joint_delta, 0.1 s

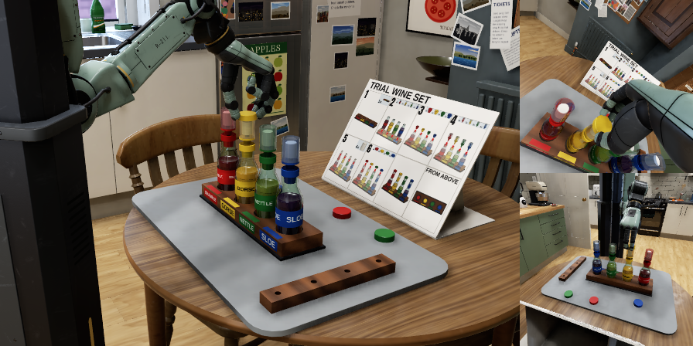R joints 26 -7 127 -14 -86 21, 449 -216 258, 1 0 -100, 64 -77 0, 33, tips 19 28 149, 31 81 150, 7 80 149, -13 52 68. Torso joints 793. Base. Camera -754 -533 576, 91 22 -35, 23 -97 0

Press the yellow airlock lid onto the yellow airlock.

R499500498498501501485t505540486i497479494m500481493r500500500 B500500500
